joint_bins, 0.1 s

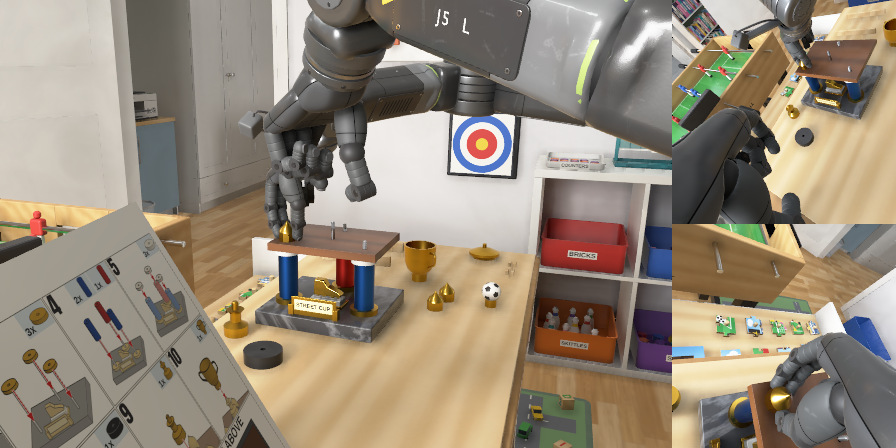R joints 107 35 -100 79 63 -96 105, 629 -293 882, 0 1 -100, 45 -89 -1, 14, tips 5 33 123, 24 61 124, 6 62 124, -9 40 59, -21 40 53. L joints 105 26 -75 76 104 -72 -7, 569 25 1000, -12 -7 -99, -49 87 0, 28, tips 16 -17 107, 16 -76 108, 6 -44 74, -10 -40 66, -21 -39 60. Torso joints 189. Base. Camera 596 604 1125, -4 -97 -25, -100 5 0

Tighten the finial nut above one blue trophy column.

129 127 125 127 131 128 133 1 128 128 128 128 128 128 128 128 128 128 128 128 128 128 128 128 128 128 128 128 128 128 73 128 128 128 128 128 128 128 128 128 128 128 128 128 128 128 128 128 128 128
